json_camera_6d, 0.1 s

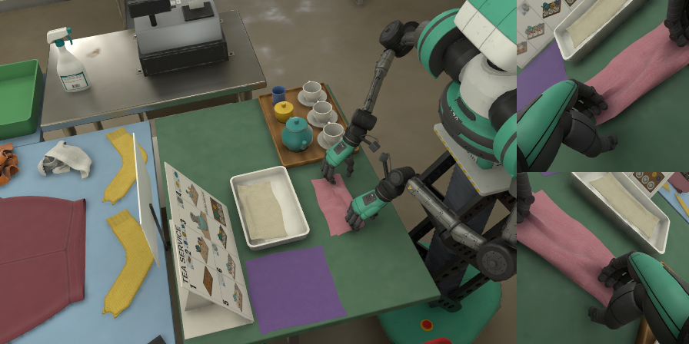R 277 17 1682, 19 69 70, -92 37 -11, 41, tips 15 18 124, 21 75 126, 4 73 125, -13 76 122, -27 77 109. L 327 144 1560, 16 62 77, 98 -22 -2, 41, tips 15 -18 124, 21 -75 126, 4 -74 125, -13 -75 121, -28 -77 109. Base. Camera 1282, -7 -68 -73
{"right": {"position": [0.277, 0.017, 1.682], "rotation": [0.334, 0.627, -0.704, -0.923, 0.370, -0.108], "gripper": 0.041, "thumb": [0.015, 0.018, 0.124], "index": [0.021, 0.075, 0.126], "middle": [0.004, 0.073, 0.125], "ring": [-0.013, 0.076, 0.122], "little": [-0.027, 0.077, 0.109]}, "left": {"position": [0.327, 0.144, 1.560], "rotation": [-0.152, -0.753, 0.640, 0.976, -0.216, -0.022], "gripper": 0.041, "thumb": [0.015, -0.018, 0.124], "index": [0.021, -0.075, 0.126], "middle": [0.004, -0.074, 0.125], "ring": [-0.013, -0.075, 0.121], "little": [-0.028, -0.077, 0.109]}, "base": [0.000, 0.000, 0.000]}

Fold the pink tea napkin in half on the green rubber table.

{"right": {"position": [0.272, 0.018, 1.683], "rotation": [0.333, 0.626, -0.705, -0.923, 0.371, -0.107], "gripper": 0.043, "thumb": [0.015, 0.018, 0.124], "index": [0.021, 0.075, 0.126], "middle": [0.004, 0.077, 0.126], "ring": [-0.013, 0.075, 0.122], "little": [-0.027, 0.077, 0.109]}, "left": {"position": [0.319, 0.146, 1.561], "rotation": [-0.152, -0.753, 0.641, 0.976, -0.217, -0.024], "gripper": 0.043, "thumb": [0.015, -0.019, 0.125], "index": [0.021, -0.075, 0.126], "middle": [0.003, -0.077, 0.126], "ring": [-0.013, -0.076, 0.121], "little": [-0.028, -0.078, 0.109]}, "base": [0.000, 0.000, 0.000]}
